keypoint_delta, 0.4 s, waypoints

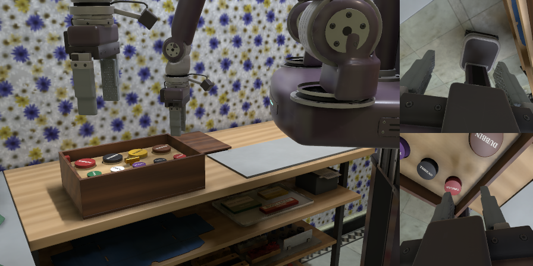R -64 323 1095, -1 100 0, 19 0 98, 43. L -169 145 668, 0 100 0, 14 0 99, 94. Camera 484, 0 29 96, 100 1 0

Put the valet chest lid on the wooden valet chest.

R483495638525501507481501491 L499500501500500500501500500
